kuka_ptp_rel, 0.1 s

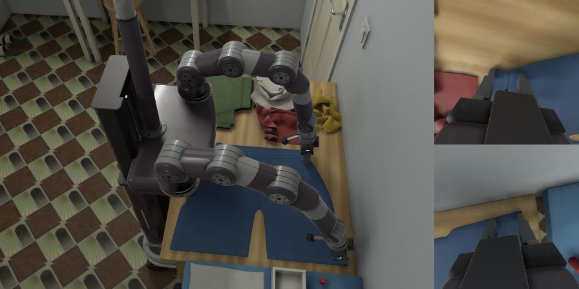R joints 11 72 16 56 17 15 -26, 636 -279 821, 37 1 -93, 1 -100 -1, 45. L joints -8 61 17 83 -7 10 16, 521 128 819, 17 0 -99, 1 -100 1, 50. Torso joints 786. Base. Camera 250 -752 2140, -7 56 -83, 99 10 -1

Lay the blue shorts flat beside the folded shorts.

R: PTP_REL {A1 -0.03, A2 -0.12, A3 0.15, A4 0.08, A5 0.24, A6 -0.18, A7 -0.17}
R: GRIP(36.7)
L: PTP_REL {A1 0.05, A2 0.03, A3 -0.08, A4 0.08, A5 0.60, A6 -0.05, A7 -0.65}
L: GRIP(49.2)
